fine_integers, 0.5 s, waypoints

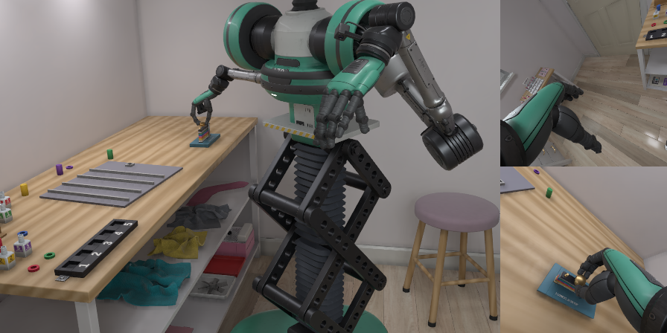R -115 -748 91, 1 0 -100, 62 -78 0, 18, tips 15 30 124, 23 64 125, 6 63 125, -10 42 59, -22 40 53. L 321 404 333, 0 0 -100, -100 0 0, 96, tips 15 12 123, 21 -106 124, 4 -106 125, -13 -107 122, -28 -104 102. Base. Camera 1012 1027 576, -58 -75 -31, -79 62 -4
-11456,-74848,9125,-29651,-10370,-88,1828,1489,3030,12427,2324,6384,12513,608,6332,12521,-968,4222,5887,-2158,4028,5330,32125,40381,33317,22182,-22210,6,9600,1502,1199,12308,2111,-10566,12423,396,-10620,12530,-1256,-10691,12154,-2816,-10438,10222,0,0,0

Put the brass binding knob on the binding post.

-11484,-74875,8782,-29669,-10358,-48,336,1502,3702,12250,2322,5927,12412,610,6085,12430,-1051,4322,5644,-2153,4139,5220,32163,40415,33291,22180,-22207,3,9600,1502,1199,12308,2111,-10566,12423,396,-10620,12530,-1256,-10691,12154,-2816,-10438,10222,16,4,0
